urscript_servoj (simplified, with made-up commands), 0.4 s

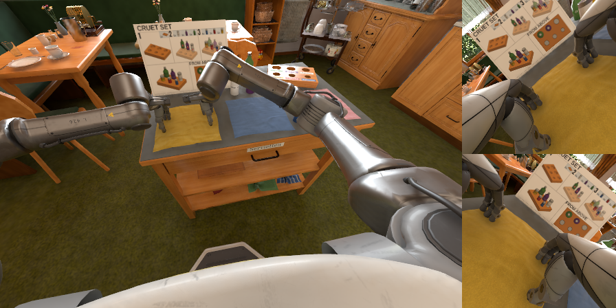R joints 68 31 -47 89 -137 86 -129, 682 -2 822, 0 0 -100, 99 14 0, 61, tips 12 12 134, 25 90 135, 6 89 135, -11 90 131. L joints 68 58 -71 117 45 -74 78, 671 175 823, 0 0 -100, -100 3 0, 61, tips 12 -12 134, 25 -90 136, 6 -89 135, -11 -90 131. Torso joints 561. Base. Camera 130 -12 1253, 61 -10 -79, -17 -99 0
right: servoj([1.1801, 0.5378, -0.8278, 1.5557, -2.3978, 1.4946, -2.2516])
right: rq_move(104)
right: set_thumb([0.012, 0.012, 0.134])
right: set_index([0.025, 0.090, 0.135])
right: set_middle([0.006, 0.089, 0.135])
right: set_ring([-0.011, 0.090, 0.131])
left: servoj([1.1825, 1.0153, -1.2407, 2.0500, 0.7936, -1.2983, 1.3635])
left: rq_move(105)
left: set_thumb([0.012, -0.012, 0.134])
left: set_index([0.025, -0.090, 0.136])
left: set_middle([0.006, -0.089, 0.135])
left: set_ring([-0.011, -0.090, 0.131])
set_torso([0.561])
set_base([0.000, 0.000, 0.0000])

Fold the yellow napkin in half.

right: servoj([1.1750, 0.5361, -0.8330, 1.5546, -2.4031, 1.4871, -2.2490])
right: rq_move(105)
right: set_index([0.025, 0.090, 0.136])
right: set_middle([0.006, 0.090, 0.135])
right: set_ring([-0.011, 0.091, 0.131])
left: servoj([1.1740, 1.0109, -1.2439, 2.0459, 0.7824, -1.2931, 1.3652])
left: rq_move(107)
left: set_index([0.025, -0.090, 0.135])
